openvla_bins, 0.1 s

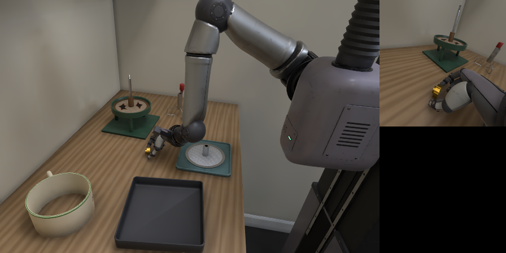R -131 79 779, -62 72 31, -22 -54 81, 24, tips 13 14 105, 13 65 105, 6 37 62, -8 34 55. Base. Camera 1359, 7 -85 -52

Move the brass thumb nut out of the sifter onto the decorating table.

128 128 128 125 122 137 75 128 128 128 128 128 128 128 128 128 128 128 128 128 128 128
